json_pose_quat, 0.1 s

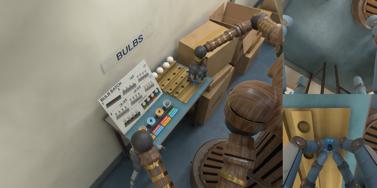R 528 -238 29, 0 0 -100, -72 69 0, 27, tips 0 -24 179, 22 0 179, 0 23 179, -22 0 179. L 318 538 262, 0 0 -100, 0 -100 0, 195, tips 0 110 179, 110 0 179, 0 -110 179, -110 0 179. Base. Camera 52 723 1219, 48 -40 -78, -74 -66 -11
{"right": {"position": [0.528, -0.238, 0.029], "rotation": [0.000, 0.393, -0.920, -0.001], "gripper": 0.027, "thumb": [0.000, -0.024, 0.179], "index": [0.022, 0.000, 0.179], "middle": [0.000, 0.023, 0.179], "ring": [-0.022, 0.000, 0.179]}, "left": {"position": [0.318, 0.538, 0.262], "rotation": [0.001, 1.000, 0.000, -0.001], "gripper": 0.195, "thumb": [0.000, 0.110, 0.179], "index": [0.110, 0.000, 0.179], "middle": [0.000, -0.110, 0.179], "ring": [-0.110, 0.000, 0.179]}, "base": [0.000, 0.000, 0.000]}

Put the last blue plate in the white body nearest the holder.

{"right": {"position": [0.528, -0.239, 0.019], "rotation": [-0.001, 0.392, -0.920, 0.000], "gripper": 0.019, "thumb": [0.000, -0.020, 0.179], "index": [0.016, 0.000, 0.178], "middle": [0.000, 0.018, 0.178], "ring": [-0.016, 0.000, 0.178]}}
